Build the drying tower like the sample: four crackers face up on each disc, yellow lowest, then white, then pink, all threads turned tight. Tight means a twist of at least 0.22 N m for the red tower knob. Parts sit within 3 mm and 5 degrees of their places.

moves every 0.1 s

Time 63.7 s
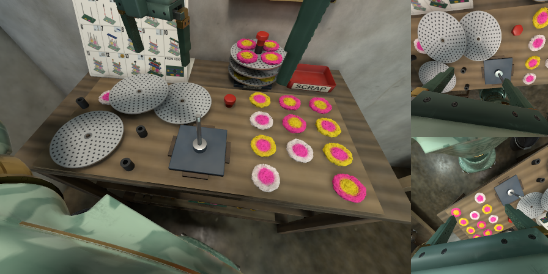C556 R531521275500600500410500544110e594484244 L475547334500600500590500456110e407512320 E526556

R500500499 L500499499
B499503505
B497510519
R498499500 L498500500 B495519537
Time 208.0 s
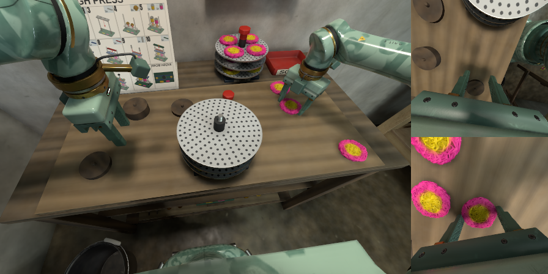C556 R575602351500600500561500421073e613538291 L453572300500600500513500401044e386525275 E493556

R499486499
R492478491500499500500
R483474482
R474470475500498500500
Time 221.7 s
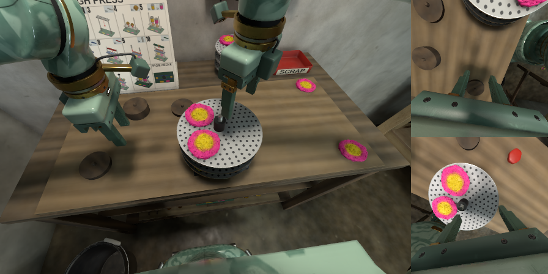C556 R521561314499600501565500576085e592511301 L453572300500600500513500401044e386525275 E493556

R566508491
R565514492
R564518493
R563522494499499499500
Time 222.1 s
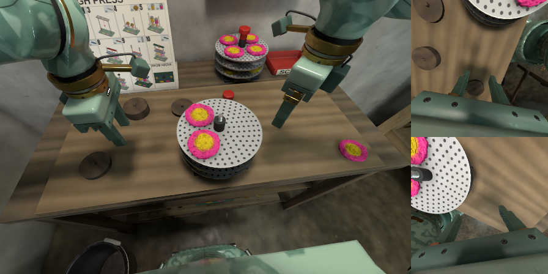C556 R547566311499600501564500576085e616516286 L453572300500600500513500401044e386525275 E493556

R563524494499498499503
R562525495
R561526495500499499500
R561528495
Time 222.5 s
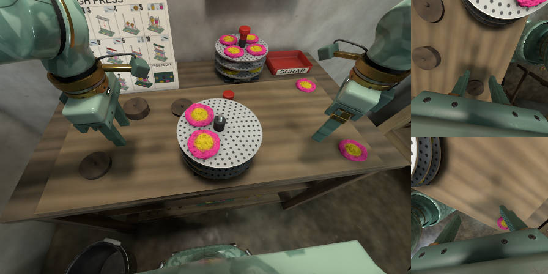C556 R573576309499600500563501578088e631526265 L453572300500600500513500401044e386525275 E493556

R560528495500499499500
R558528496500498499500
R556527496
R547523497
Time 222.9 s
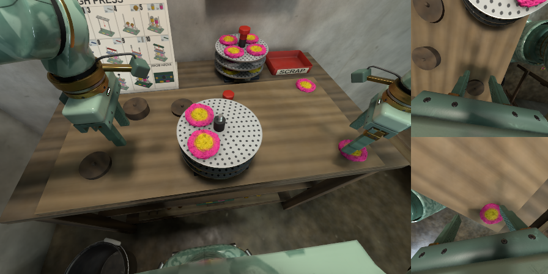C556 R597588307499600500561501579088e637534247 L453572300500600500513500401044e386525275 E493556

R536518497
R521510498
hold
hold
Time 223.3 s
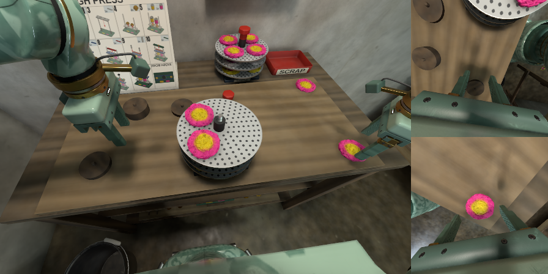C556 R607592306500600500561500579088e638536241 L453572300500600500513500401044e386525275 E493556

hold
R500500500
R500500500500499500500
hold
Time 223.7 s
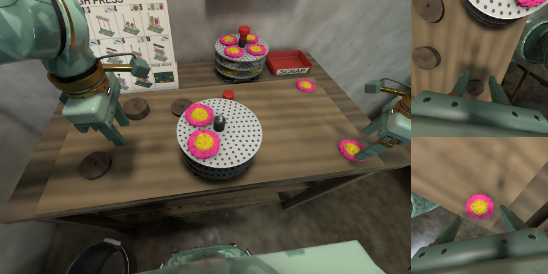C556 R607593306500600500561500579088e638536241 L453572300500600500513500401044e386525275 E493556

hold
R500509500500500500497
R501519499e499504500
R501523499e499504500
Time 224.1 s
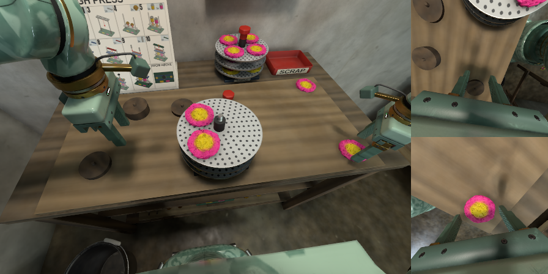C556 R607597306500600500561500579085e638536241 L453572300500600500513500401044e386524275 E493556

R500519500e500503500
R500510500
R500503499
hold
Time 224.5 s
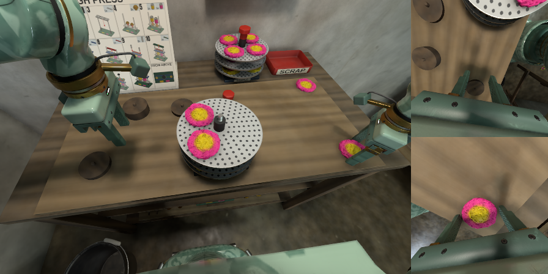C556 R607601306500600500561500579085e638537241 L453572300500600500513500401044e386525275 E493556

R500500499501500500497
hold
R500499500500500500497
hold
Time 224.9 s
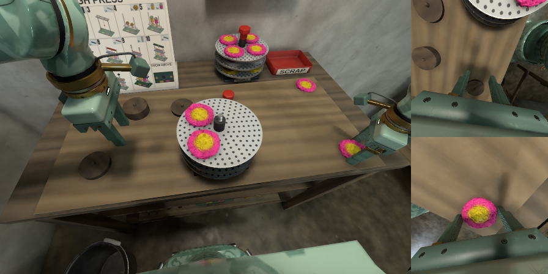C556 R607601306500600500561500579079e638537241 L453572300500600500513500401044e386525275 E493556

R500499500500500500497
hold
R500500499500500500497
hold
